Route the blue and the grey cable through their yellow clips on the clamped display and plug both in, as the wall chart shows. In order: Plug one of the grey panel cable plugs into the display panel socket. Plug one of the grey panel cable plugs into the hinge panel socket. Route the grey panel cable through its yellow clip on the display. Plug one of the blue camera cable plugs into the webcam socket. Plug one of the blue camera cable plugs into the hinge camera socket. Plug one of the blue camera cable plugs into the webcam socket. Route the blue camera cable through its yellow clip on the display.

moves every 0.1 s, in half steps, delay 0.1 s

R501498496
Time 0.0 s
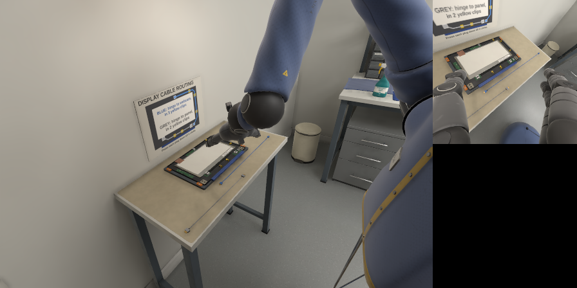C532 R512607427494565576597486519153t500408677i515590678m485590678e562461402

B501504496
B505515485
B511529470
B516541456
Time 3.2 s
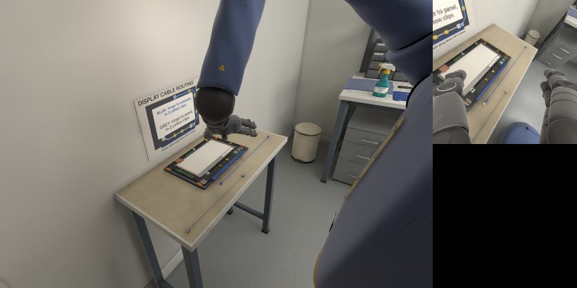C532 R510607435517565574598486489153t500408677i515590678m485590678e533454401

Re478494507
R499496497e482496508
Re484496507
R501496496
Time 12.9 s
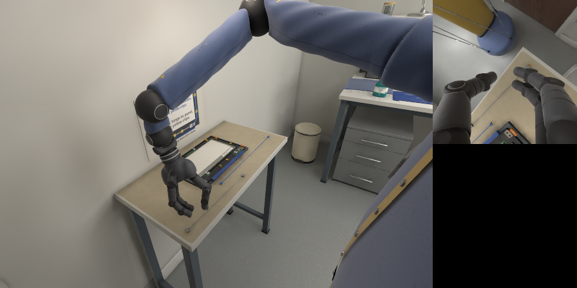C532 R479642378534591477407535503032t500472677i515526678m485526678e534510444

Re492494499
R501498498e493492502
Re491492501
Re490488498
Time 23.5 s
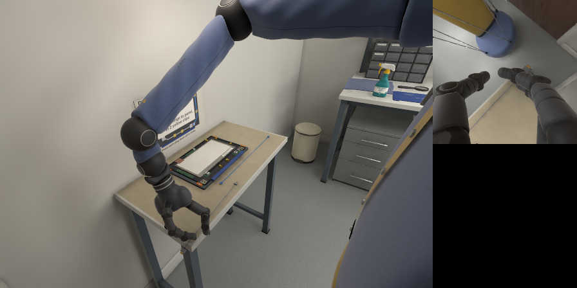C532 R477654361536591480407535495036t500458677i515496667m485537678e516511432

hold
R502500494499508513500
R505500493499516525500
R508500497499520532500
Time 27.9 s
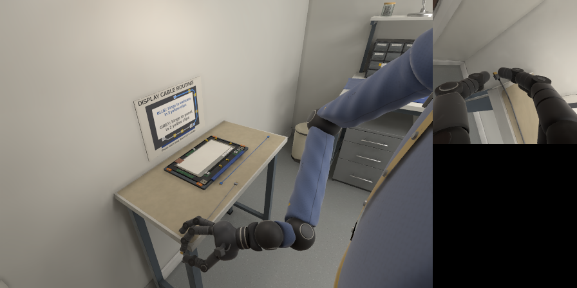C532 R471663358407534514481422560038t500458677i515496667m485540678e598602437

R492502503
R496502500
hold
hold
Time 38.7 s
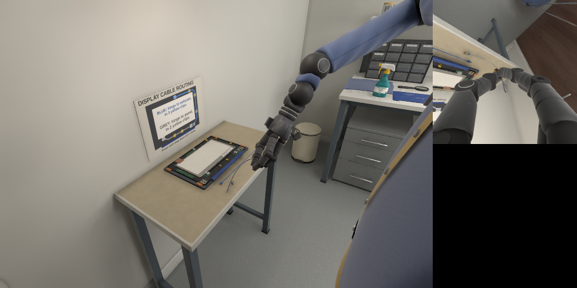C532 R532620406447580473511475404014t500482680i515497669m485540678e672511464

hold
hold
hold
hold
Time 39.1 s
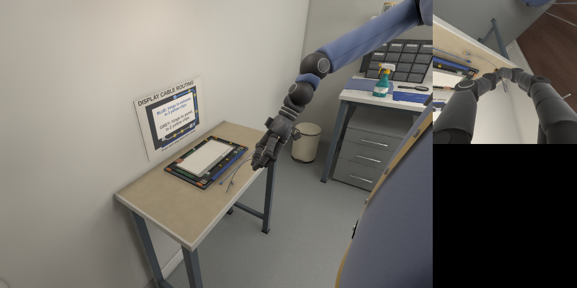C532 R532620406447580473511475404014t500482680i515497669m485540678e672511464

hold
hold
hold
hold
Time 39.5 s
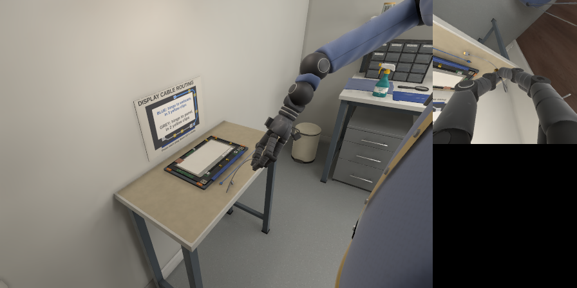C532 R532620406447580473511475404014t500482680i515497669m485540678e672511464

hold
hold
hold
hold
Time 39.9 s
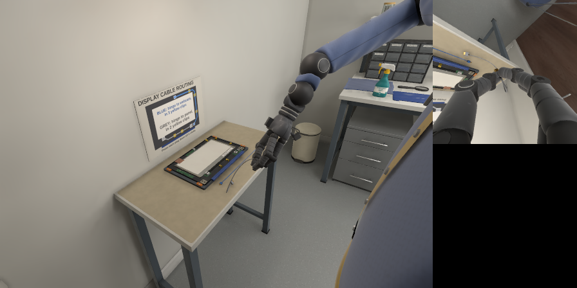C532 R532620406447580473511475404014t500482680i515497669m485540678e672511464

hold
hold
hold
hold
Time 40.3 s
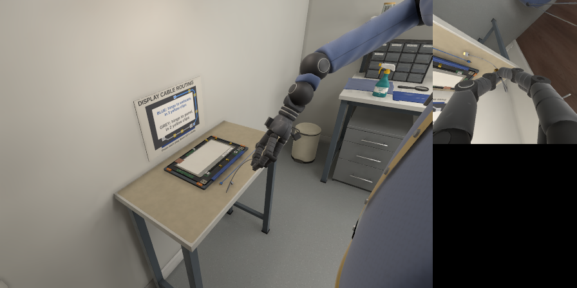C532 R532620406447580473511475404014t500482680i515497669m485540678e672511464

hold
hold
hold
hold
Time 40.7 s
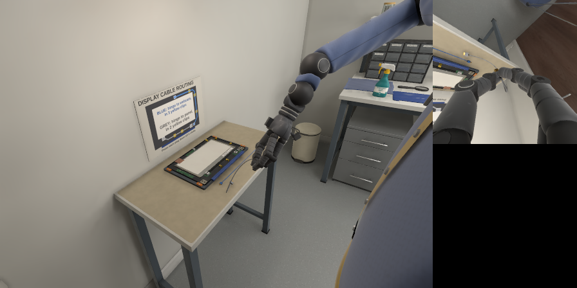C532 R532620406447580473511475404014t500482680i515497669m485540678e672511464

hold
hold
hold
hold
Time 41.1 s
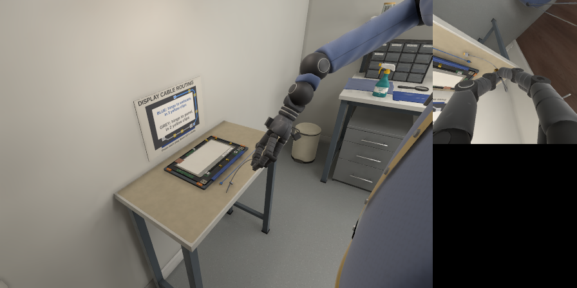C532 R532620406447580473511475404014t500482680i515497669m485540678e672511464

hold
hold
hold
hold
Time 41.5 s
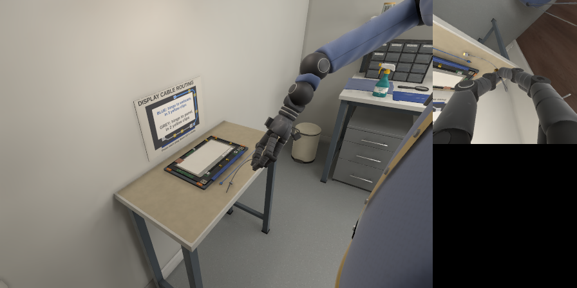C532 R532620406447580473511475404014t500482680i515497669m485540678e672511464

hold
hold
hold
hold
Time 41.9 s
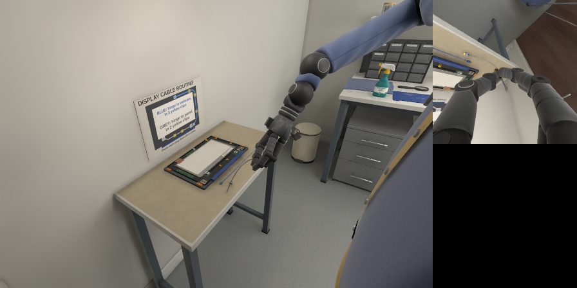C532 R532620406447580473511475404014t500482680i515497669m485540678e672511464

hold
hold
hold
hold
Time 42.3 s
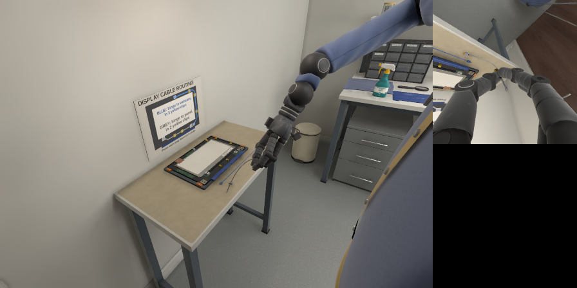C532 R532620406447580473511475404014t500482680i515497669m485540678e672511464

R507474505499500502500
R514452514497500503500
R520440521497500503500
R521442519495500502500
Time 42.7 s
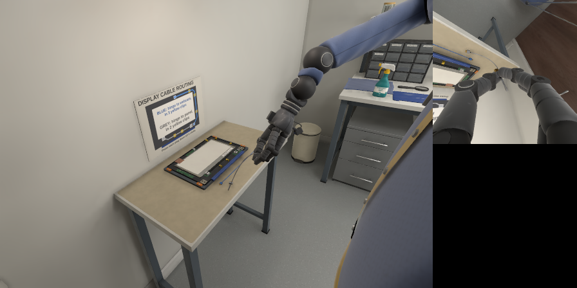C532 R534614408446579472511473404014t500482680i515497669m485540678e677510461

R518442520494500504500
R516442519
R515442521497500503500
R516442519497500503500
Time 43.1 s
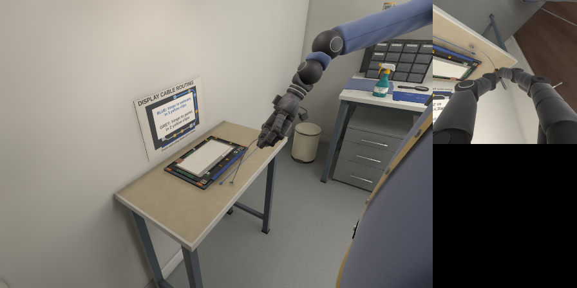C532 R538602412444577470511471405014t500482680i515497669m485540678e688508455

R518442520494500504500
R519442518
R517446517497498503500
R514454514497498503500
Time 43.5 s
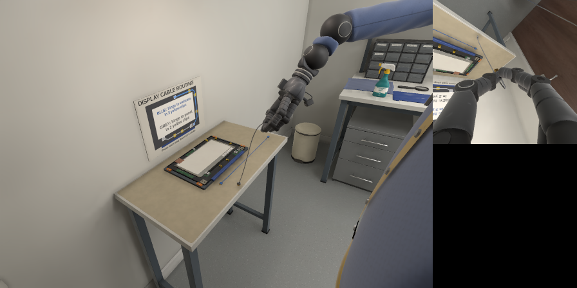C532 R542591417442575468512468406014t500482680i515497669m485540678e697508449

R509468510
R505480504497500501500
R500490500
hold
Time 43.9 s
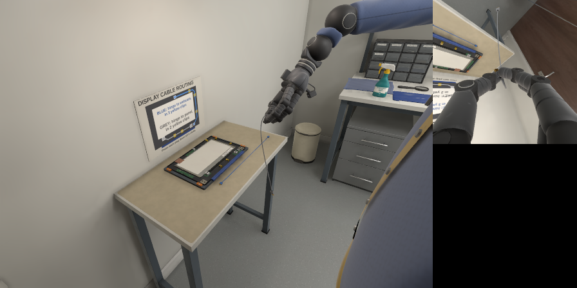C532 R544585419441573466513467407014t500482680i515497669m485540678e702508446

hold
hold
hold
hold
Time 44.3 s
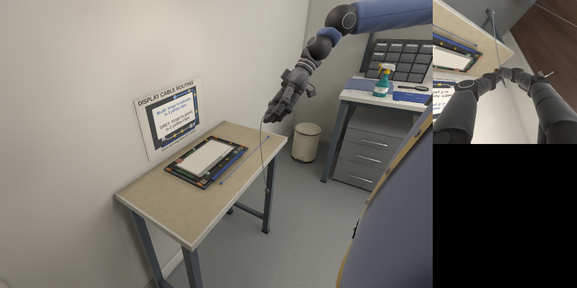C532 R544585419441573466513467407014t500482680i515497669m485540678e702508446

R500496496
hold
hold
R500498496
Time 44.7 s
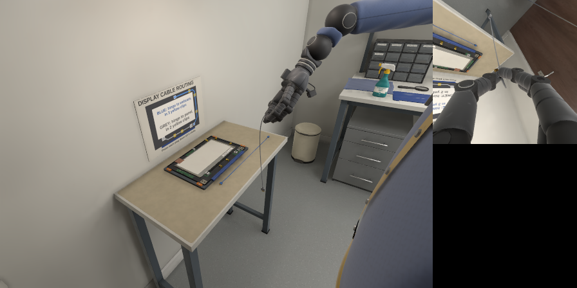C532 R544585419441573466513467407014t500482680i515497669m485540678e702508446

hold
hold
hold
hold
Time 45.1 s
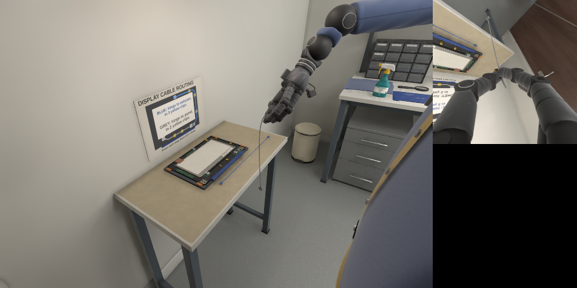C532 R544585419441573466513467407014t500482680i515497669m485540678e702508446

hold
hold
hold
hold
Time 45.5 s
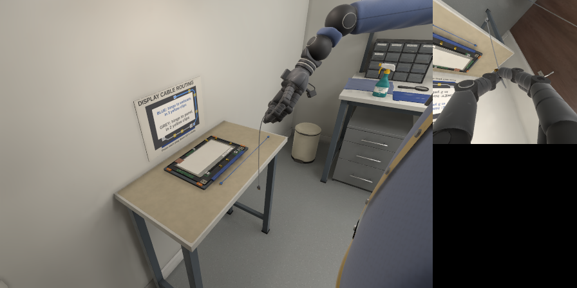C532 R544585419441573466513467407014t500482680i515497669m485540678e702508446

hold
hold
hold
hold
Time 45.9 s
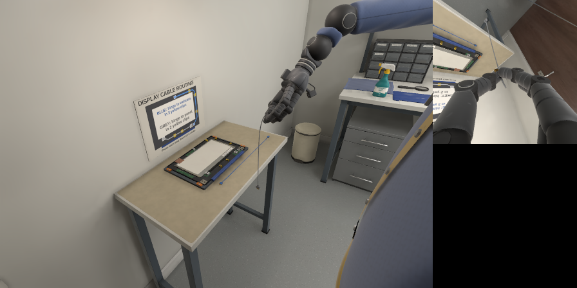C532 R544585419441573466513467407014t500482680i515497669m485540678e702508446

hold
hold
hold
hold
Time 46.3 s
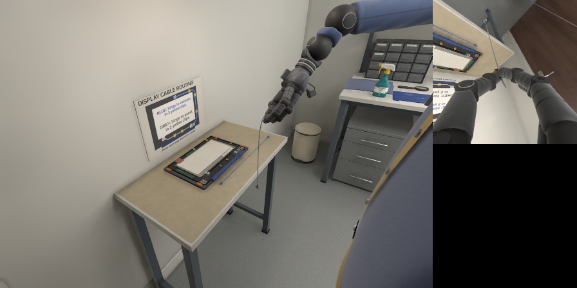C532 R544585419441573466513467407014t500482680i515497669m485540678e702508446

hold
hold
hold
hold
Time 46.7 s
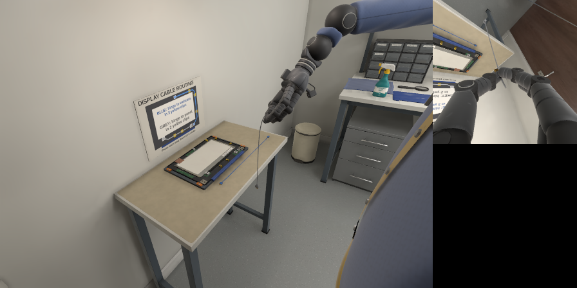C532 R544585419441573466513467407014t500482680i515497669m485540678e702508446

hold
hold
hold
hold
R495526496499500502500
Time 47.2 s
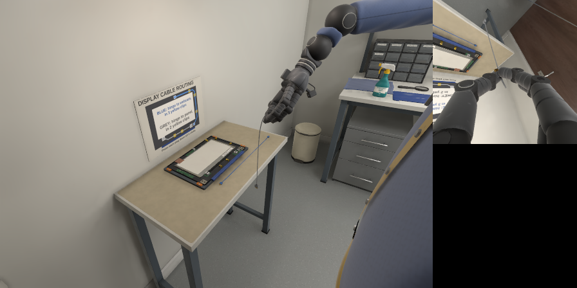C532 R544585419441573466513467407014t500482680i515497669m485540678e702508446

R491554495497500503500
R491568495495500502500
R493568497497502503500
R493568495496502505500
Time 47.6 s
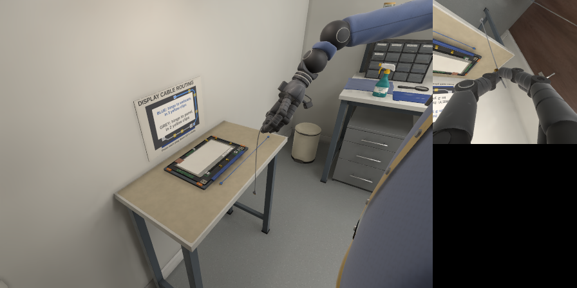C532 R542598419440571464513464408014t500482680i515497669m485540678e699510448

R492568493496502505500
R491566495497502503500e481504516
R491568495497500503500e477500515
R491566496496500505500
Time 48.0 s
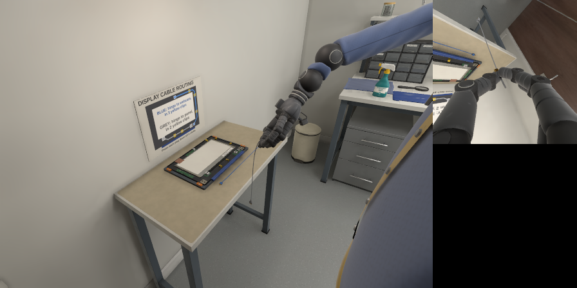C532 R540611418438569462514462409014t500482680i515497669m485540678e695511451

R491566496496502505500
R485560501494502504500
R475552503494502504500
R464542510493500506500
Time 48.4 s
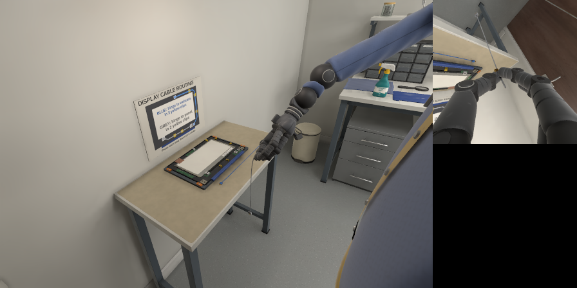C532 R536625419436564459515458411014t500482680i515497669m485540678e686514457

R456534515493500508500
R447526520491502507500
R442522523491502507500e451528522
R439520524490500509500
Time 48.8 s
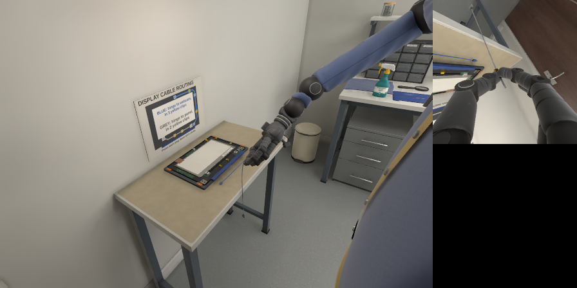C532 R527631423433559455517453413014t500482680i515497669m485540678e677517461

R440520522490500509500
R440520522490502509500
R441520524491502507500
R443520525493502506500
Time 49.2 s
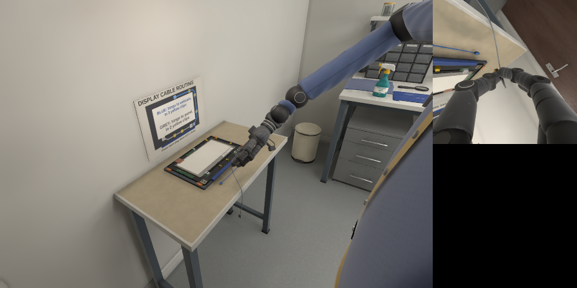C532 R515636428430552451520448417014t500482680i515497669m485540678e665523465

R446516524493502506500
R448514525e444522513
R449514525499500504500
R450512524499500502500
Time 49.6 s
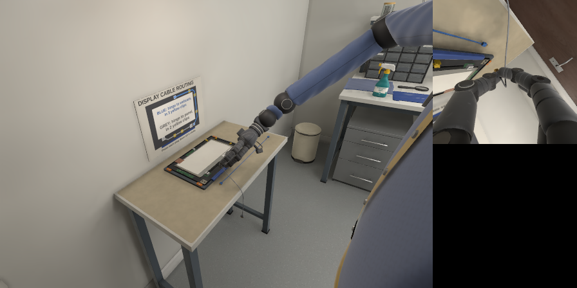C532 R503640434428547449521445419014t500482680i515497669m485540678e654529468

R452514524499502502500
R451512526499502502500
R454512525
R457514522
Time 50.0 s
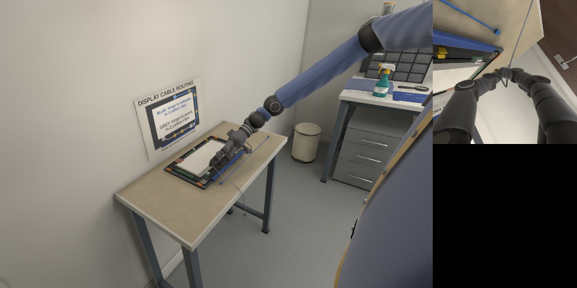C532 R493643440428545448522444420014t500482680i515497669m485540678e643533470

R463514518e458518503
R472514511499500502500e463514503
R482516508
R492518503
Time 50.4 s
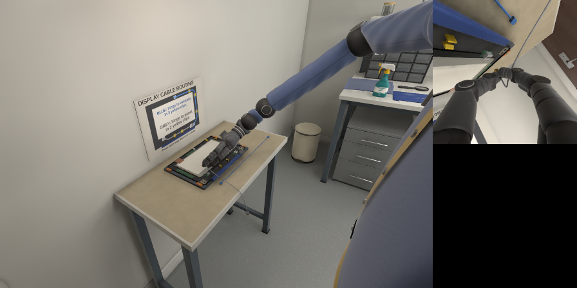C532 R486647443427545448523444421014t500482680i515497669m485540678e635535471

R498516499
R501510496500502500500
R501504498
hold
